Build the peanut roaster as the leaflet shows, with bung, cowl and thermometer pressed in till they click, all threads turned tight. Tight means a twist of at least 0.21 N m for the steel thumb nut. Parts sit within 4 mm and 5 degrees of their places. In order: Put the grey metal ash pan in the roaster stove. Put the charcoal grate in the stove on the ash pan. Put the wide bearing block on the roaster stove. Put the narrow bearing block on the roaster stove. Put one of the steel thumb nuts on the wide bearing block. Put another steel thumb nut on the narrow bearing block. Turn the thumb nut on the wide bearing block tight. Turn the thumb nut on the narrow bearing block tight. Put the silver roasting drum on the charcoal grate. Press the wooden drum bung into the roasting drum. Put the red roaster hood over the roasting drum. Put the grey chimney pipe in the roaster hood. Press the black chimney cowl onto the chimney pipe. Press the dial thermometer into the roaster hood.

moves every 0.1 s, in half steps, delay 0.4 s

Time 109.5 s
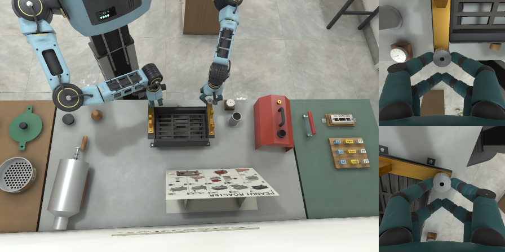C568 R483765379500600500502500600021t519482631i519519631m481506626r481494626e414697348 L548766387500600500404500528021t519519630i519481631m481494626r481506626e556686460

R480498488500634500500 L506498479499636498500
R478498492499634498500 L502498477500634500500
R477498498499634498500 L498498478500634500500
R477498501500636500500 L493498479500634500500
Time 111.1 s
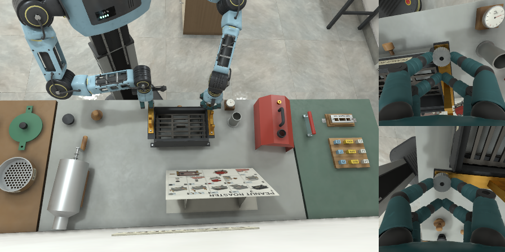C568 R474765379499600501501501400021t519482631i519519631m481506626r481494626e398719375 L546766378500600500597500476021t519518631i519481631m481494627r481506626e556680448

Rt500512496i501481493m500493497r500507497 Lt499488496i501519493m500507497r500493497
Rt500504499i500493498m500498499r500502499 Lt500496499i500507498m500502499r500498499
R497498500500498497500t500499500i500501500m500501500r500499500 L497496500499496498500t500501500i500499500m500499500r500501500
R496498498500488497500t500497500i500503500m500503500r500497500 L499496498499488498500t500503500i500497500m500497500r500503500
R496500495500472500500t500496500i500505500m500505500r500495500 L502494499500472500500t500505500i500495500m500495500r500505500
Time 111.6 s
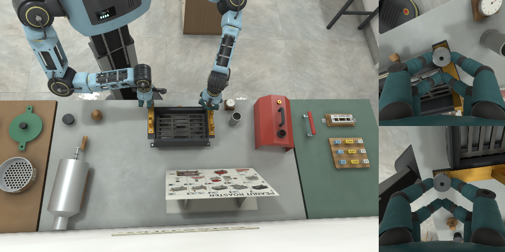C568 R474765380499600500493500400021t519482631i519519631m481506626r481494626e398720376 L546766378500600500595500467021t519518631i519481631m481494627r481506627e556680448

R500500490500436500500t500495499i500506499m500511502r500489502e505482459 L507490499500436500500t500506499i500495499m500488502r500511502
R503500485500400500500i500503500m500513504r500487504e508472441 L514486501500400500500t500503500i500497499m500487503r500513503
R506498482500376500500t500499500i500501500m500511504r500488504e512466433 L518486503500376500500i500500499m500488503r500511503
R509498482501368502500i500499500m500508502e516464438 L519488508500368500500i500501500r500508502
